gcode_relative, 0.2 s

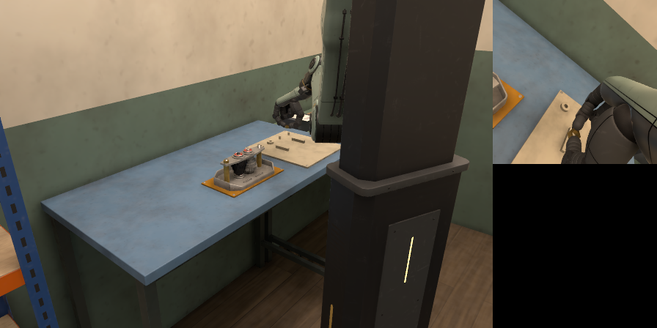R 592 -172 108, 0 -1 -100, 91 41 0, 4, tips 22 39 129, 25 70 131, 8 54 76, -13 52 67. Base. Camera -642 552 593, 83 -37 -40, -42 -91 -2

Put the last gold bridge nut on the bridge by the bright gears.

G91 G1 X-10.0 Y28.0 Z3.3 A0.2 B0.2 C8.2 S0.0
